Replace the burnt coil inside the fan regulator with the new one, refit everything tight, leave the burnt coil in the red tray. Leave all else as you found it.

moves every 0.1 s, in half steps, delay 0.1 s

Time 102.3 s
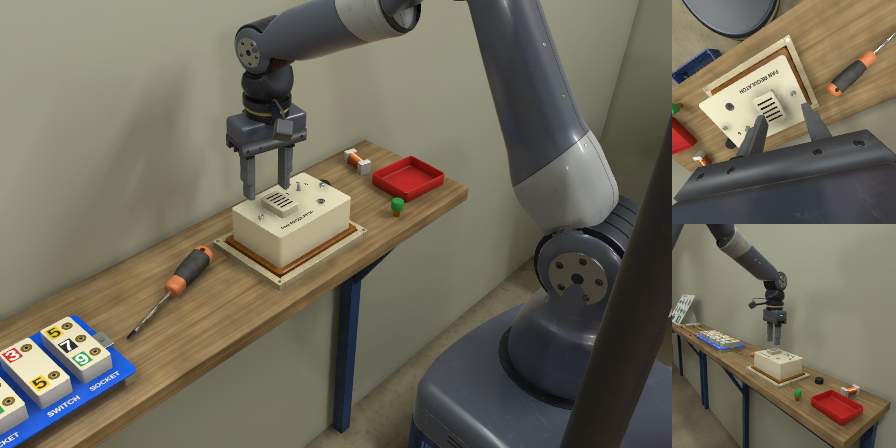C535 R480656489499600500420499440051e538550447

R519498508500480500500
R511500504500490500500
R507498502
R504498502500498500500
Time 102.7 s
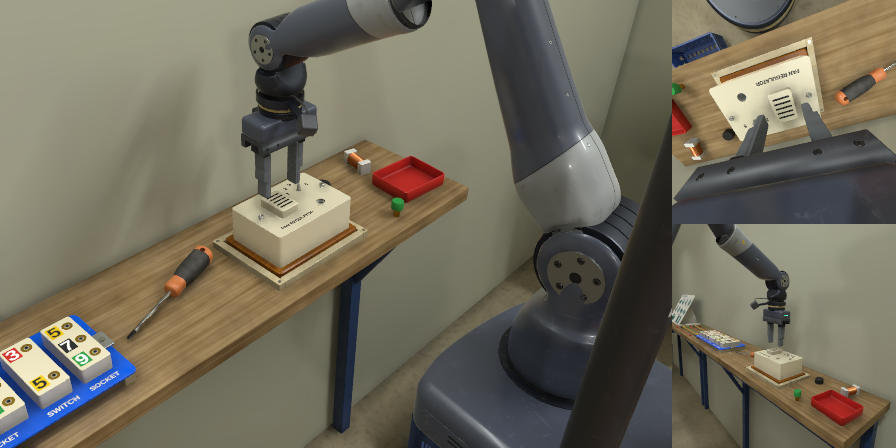C535 R485656491500600500432500426051e540549448

hold
hold
hold
R502512499
R502524499500498500500
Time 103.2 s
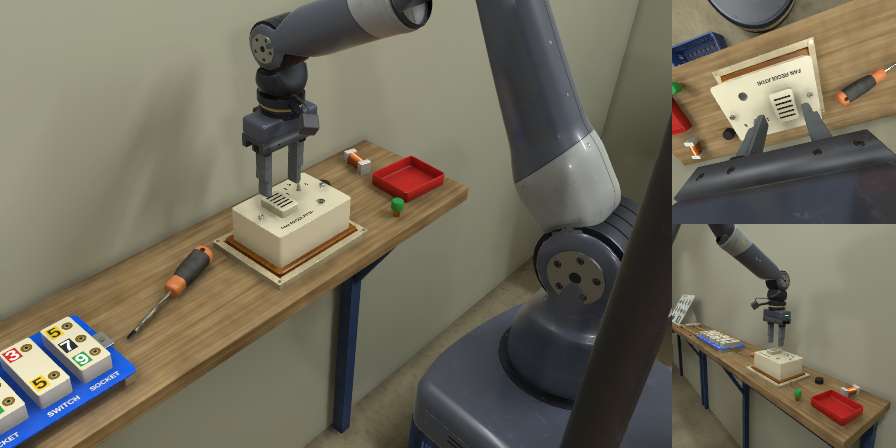C535 R485655491500600500433500426051e540549448

R502532499
R502530499
R502522499
R502514499
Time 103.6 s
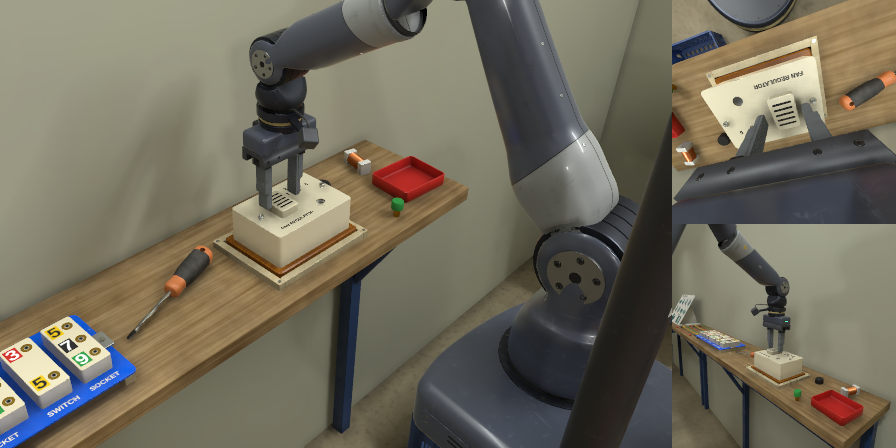C535 R485662491500600500434500425051e538551450

R502506499
hold
hold
R503498500500500500460
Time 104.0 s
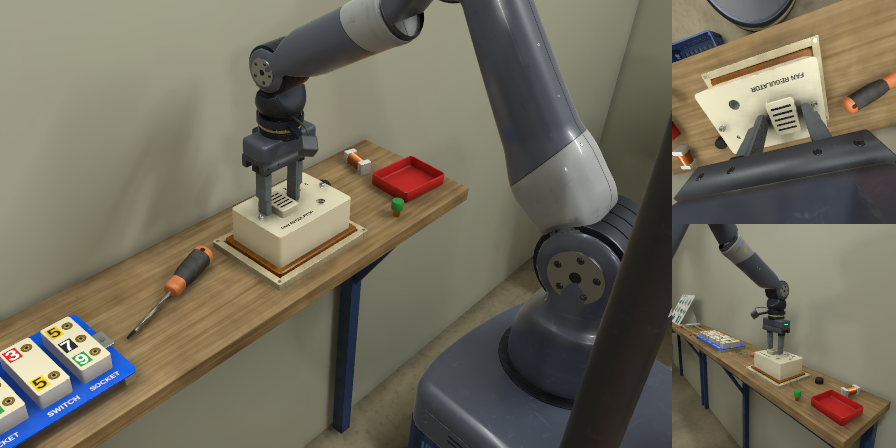C535 R485664491500600500434500425051e537552450

R503500500500500500460
R503500500500500500460
R503500500500500500462
hold
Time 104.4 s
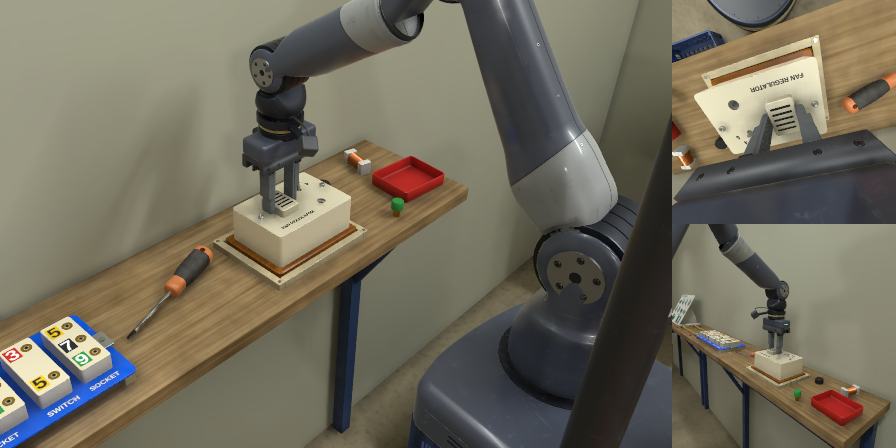C535 R485664491500600500434500425036e537552450

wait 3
R502496499
R502494496500498500500
R500490497
R502488499
hold
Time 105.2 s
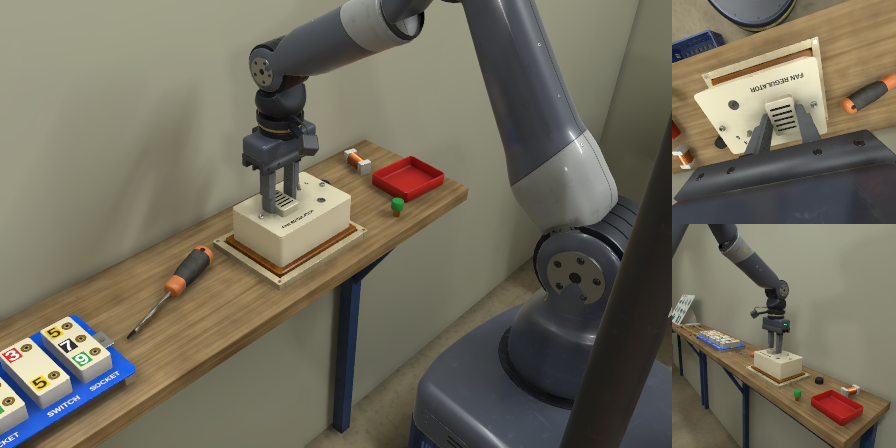C535 R485663491500600500434500425035e537552450

hold
R503498500
hold
R503494500
R502476499
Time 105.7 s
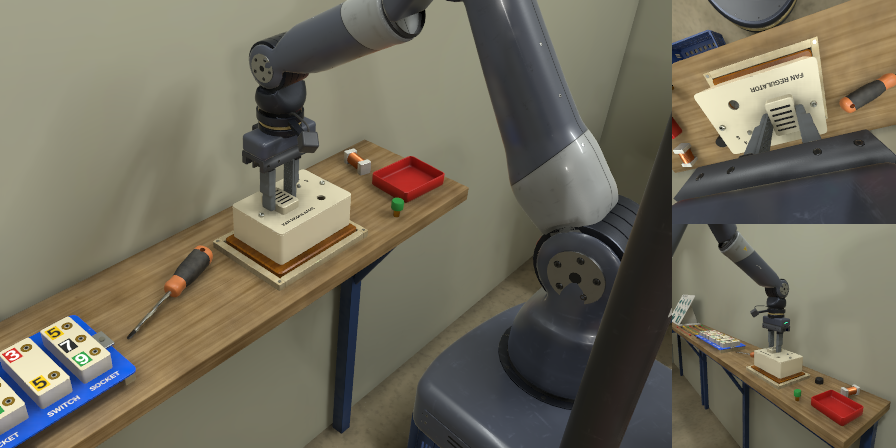C535 R485662491500600499434500425035e537551450

R502454499
R502430499
R503416498
R500428490
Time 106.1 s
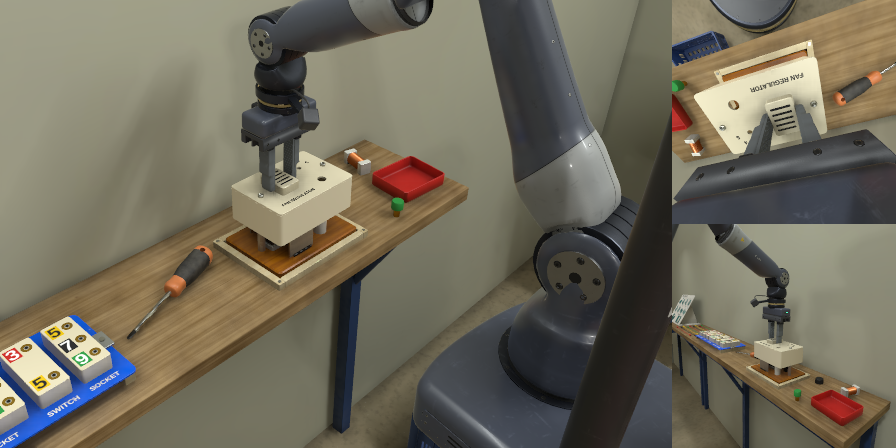C535 R485651491500600500434500425035e541548447

R493446475
R482474451
R472492425
R466506408
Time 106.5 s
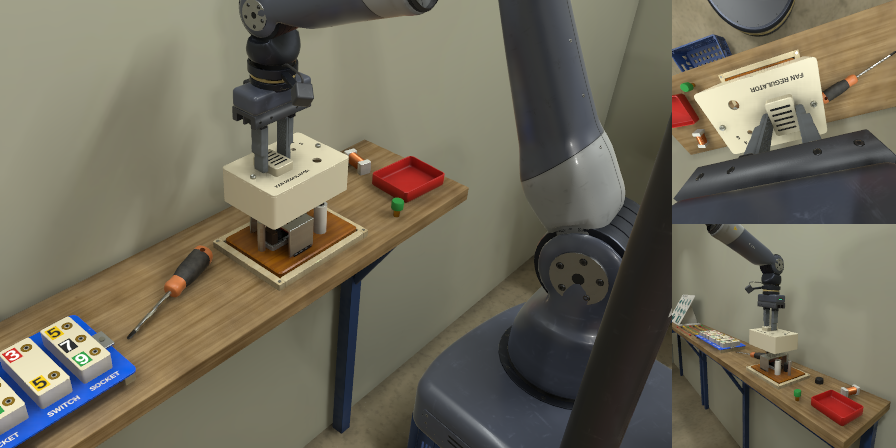C535 R483642485500600500434500425035e544545442

R461508398
R461512396
R462512400
R469514415
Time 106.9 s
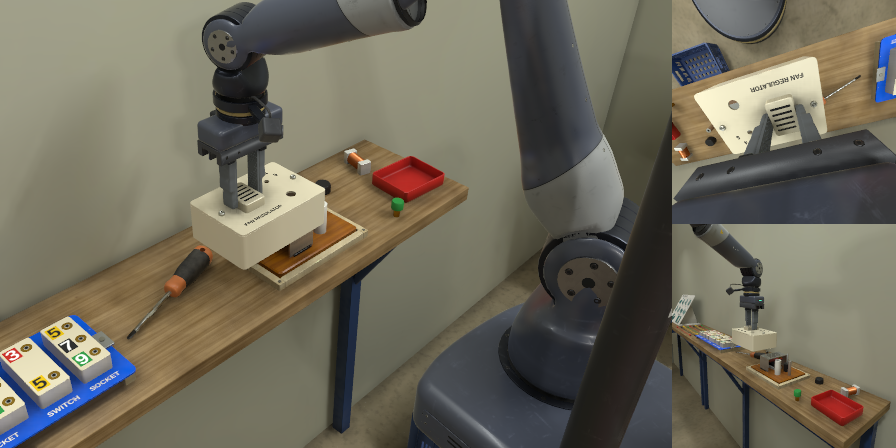C535 R473644462500600500434500425035e541544434

R474520431
R481540449
R484562457
R485572461
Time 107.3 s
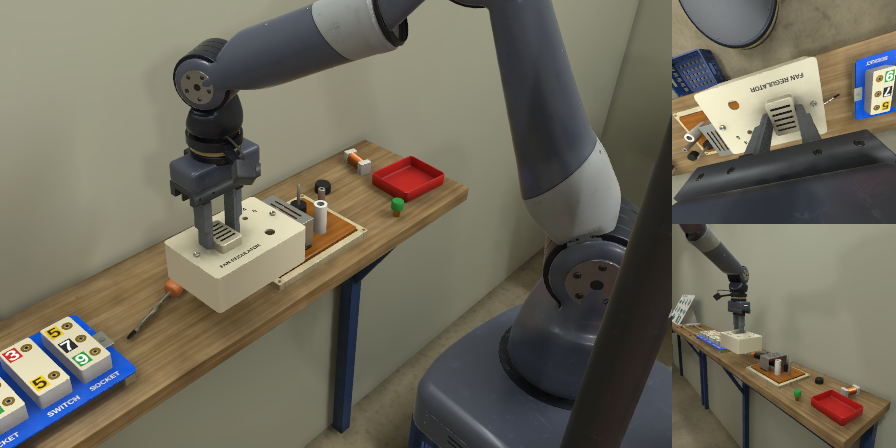C535 R467652448500600500434500425035e536546429

R487572464
R494556479
R499538493498502501500
R503522500
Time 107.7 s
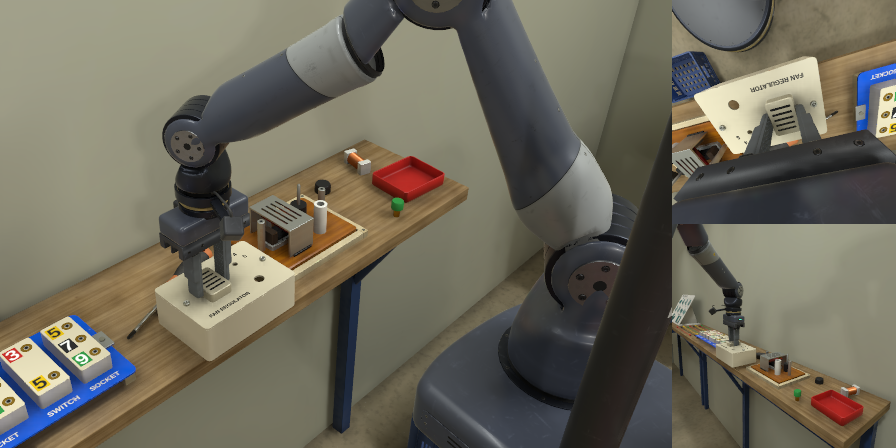C535 R464665442500600500434500425035e528551428

R504512502500500500515
R503504500
hold
hold
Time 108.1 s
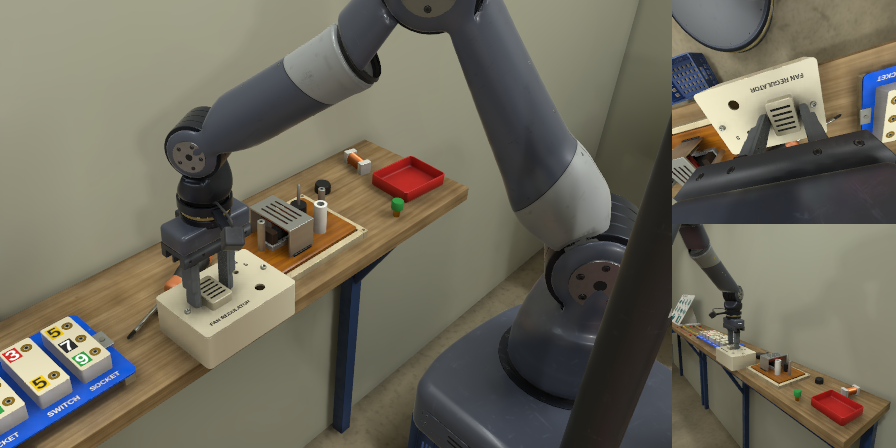C535 R465668442500600500434500425045e526552428

R503500500
hold
hold
hold
R503480500500500500540
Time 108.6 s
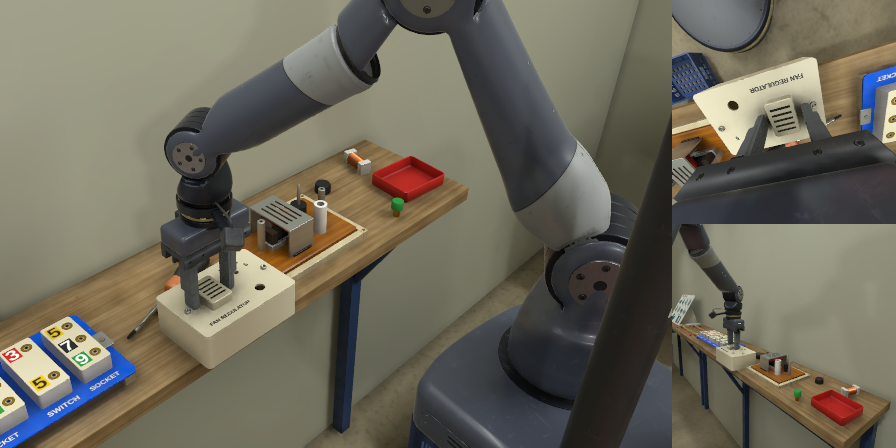C535 R465669442500600500434500425050e526552428

R504462502500502500540
R506458511500510500540
R511466524500520500540
R520478545500538500537
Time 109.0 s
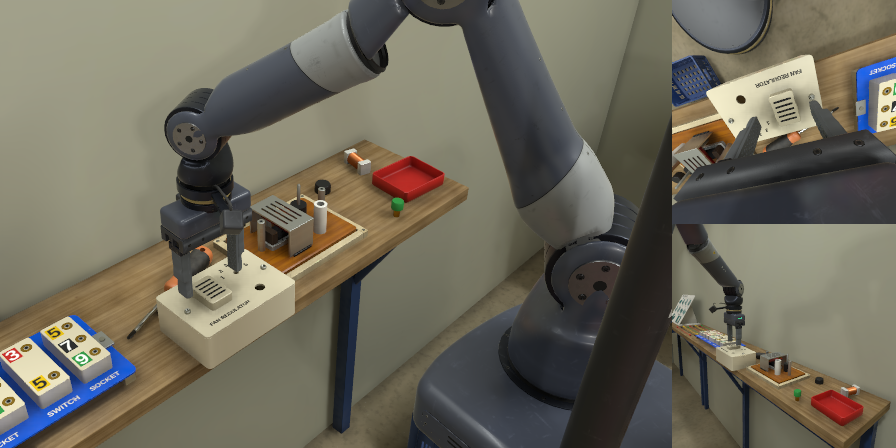C535 R465662443500600500430500428077e529550428

R528488562500556500500
R534496575500570500500
R537498583500576500500
R538500584500576500500
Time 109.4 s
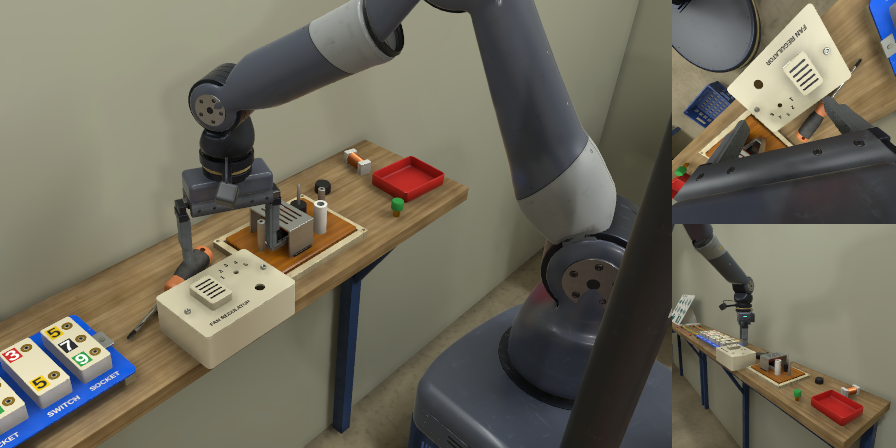C535 R471660457500600500406500465109e533548433

R538502584500576500500
R538502584500578500500
R535500584500578500500
R532500577502570499500
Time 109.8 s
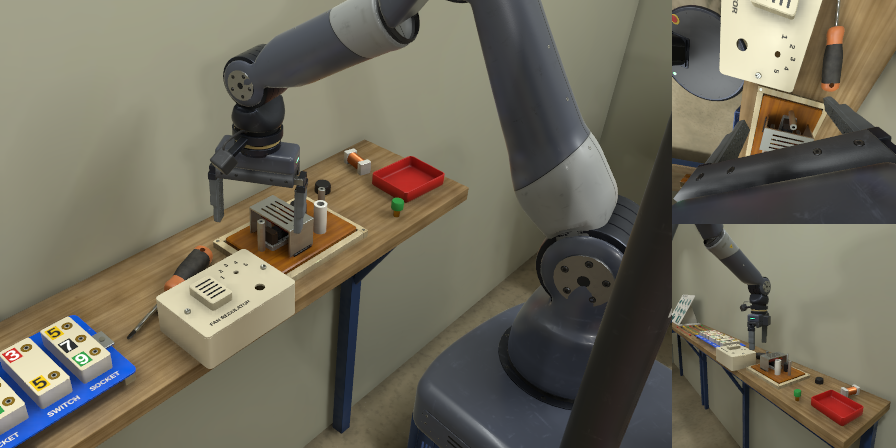C535 R478660473500600500401500516109e536548441

R531502569502562499500
R524500550500546500500
R516500533500532500500
R510498520500520500500
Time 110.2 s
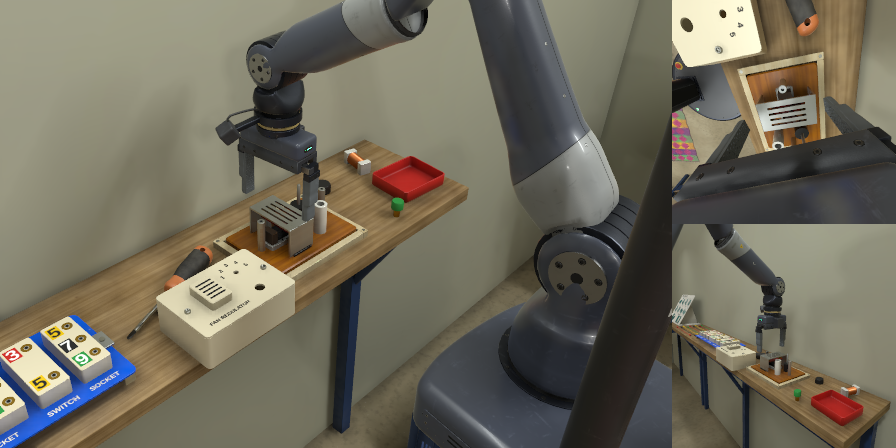C535 R484661487500600500419500558109e538550447

R506498511500510500500
R504498505
hold
hold
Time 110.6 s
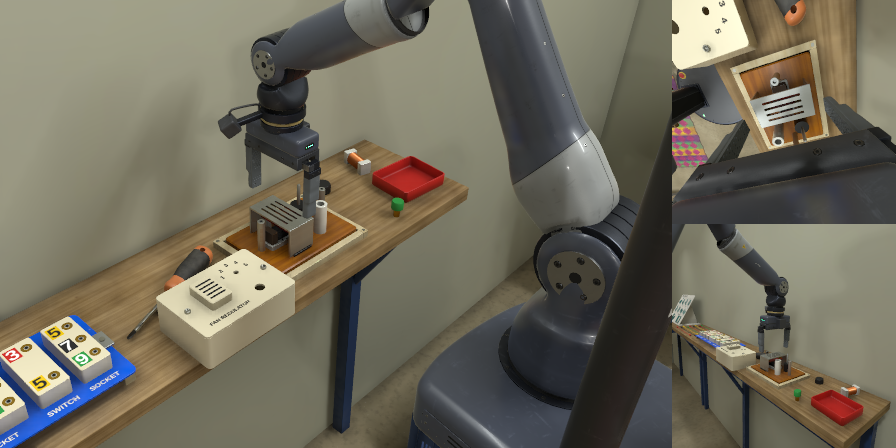C535 R486661490500600500425500566109e539550449

R503514500501502502500
R504530502
R504540502500502500500
R503540500
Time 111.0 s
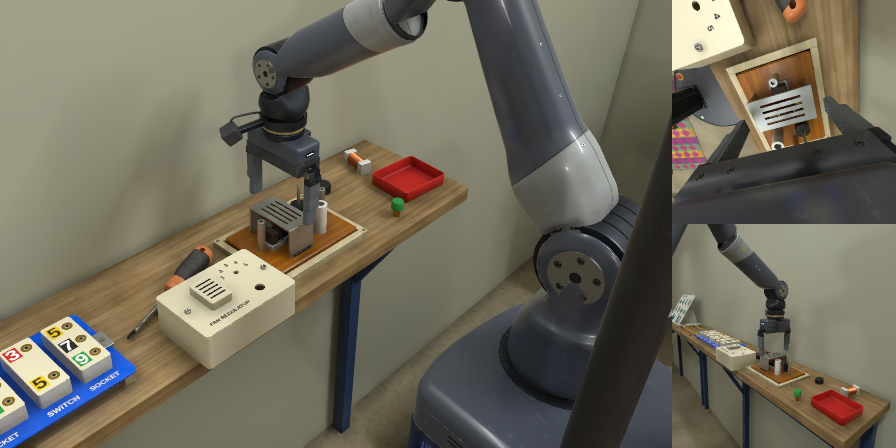C535 R486664491500600500426500567109e538551450

R502530499
R502518499
R502508499
hold
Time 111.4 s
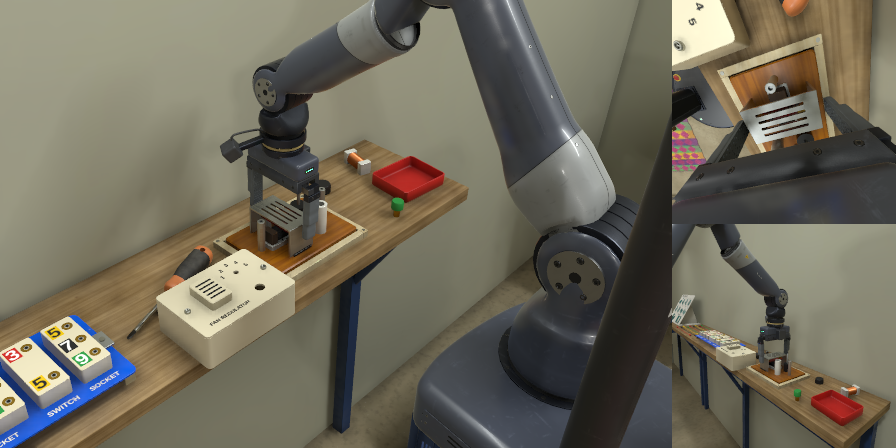C535 R486671491500600500426500567109e535554452

hold
R503498500500500500460
R503498500500500500460
R503498500500500500460
R502500499500500500460
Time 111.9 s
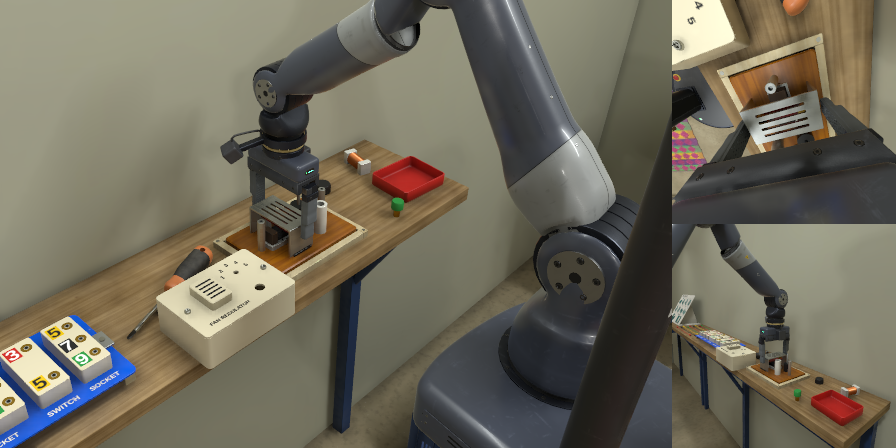C535 R486671491500600500426500567096e535554452

R500500500500500500490
R500500500500500500490
R500500500500500500490
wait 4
R500498500
R500494500
R502490499
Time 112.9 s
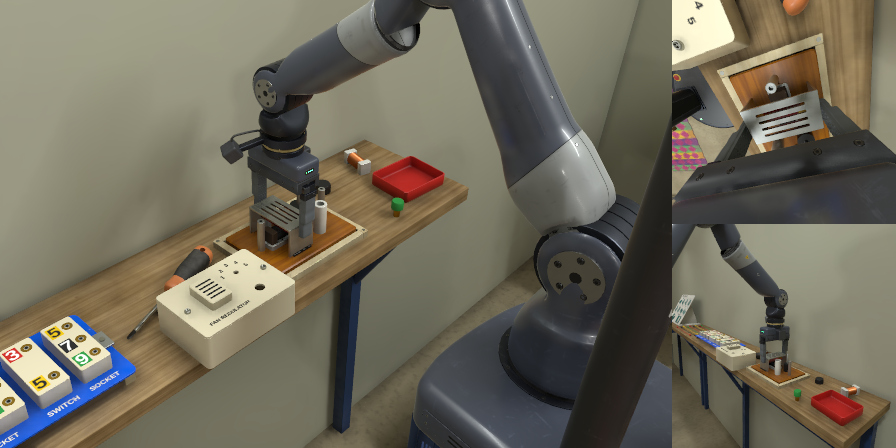C535 R486671491500600500426500567092e535554452

R502488499
hold
R503496500
hold
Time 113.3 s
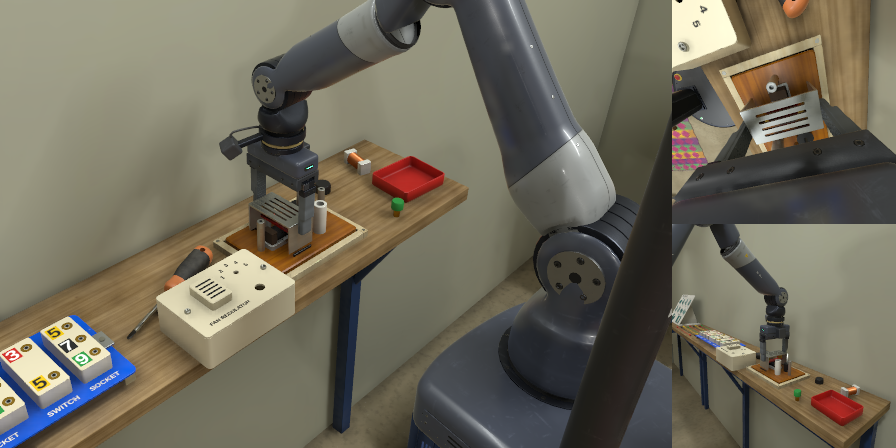C535 R486670491500600500426500567092e535554452

hold
R502478499
R502456499
R503436500
R508428504
